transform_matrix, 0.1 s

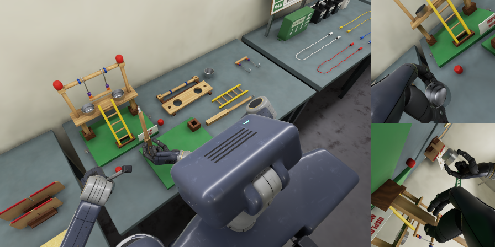R 474 -21 141, 100 1 0, -1 100 0, 24, tips 14 26 124, 24 65 125, 6 65 125, -10 43 56, -22 42 51. L 434 204 129, 0 0 -100, -100 -1 0, 52, tips 16 -13 124, 23 -80 125, 7 -79 125, -10 -42 56, -22 -42 51. Base. Camera -3 152 951, 47 -35 -81, -60 -80 -1
right matrix: 0.002 -0.011 1.000 0.474 0.001 1.000 0.011 -0.021 -1.000 0.001 0.002 0.141; gripper: 0.024; thumb: 0.014 0.026 0.124; index: 0.024 0.065 0.125; middle: 0.006 0.065 0.125; ring: -0.010 0.043 0.056; little: -0.022 0.042 0.051
left matrix: 0.008 -1.000 -0.002 0.434 -1.000 -0.008 0.000 0.204 0.000 0.002 -1.000 0.129; gripper: 0.052; thumb: 0.016 -0.013 0.124; index: 0.023 -0.080 0.125; middle: 0.007 -0.079 0.125; ring: -0.010 -0.042 0.056; little: -0.022 -0.042 0.051
base: 0.000 0.000 0.000

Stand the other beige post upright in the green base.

right matrix: -0.005 0.033 0.999 0.440 0.005 0.999 -0.033 -0.028 -1.000 0.005 -0.005 0.143; gripper: 0.032; thumb: 0.014 0.021 0.124; index: 0.024 0.071 0.125; middle: 0.006 0.071 0.125; ring: -0.010 0.043 0.058; little: -0.021 0.041 0.051
left matrix: 0.008 -1.000 -0.001 0.433 -1.000 -0.008 0.001 0.204 -0.001 0.001 -1.000 0.129; gripper: 0.037; thumb: 0.016 -0.027 0.123; index: 0.023 -0.072 0.124; middle: 0.007 -0.073 0.124; ring: -0.010 -0.043 0.056; little: -0.021 -0.041 0.051
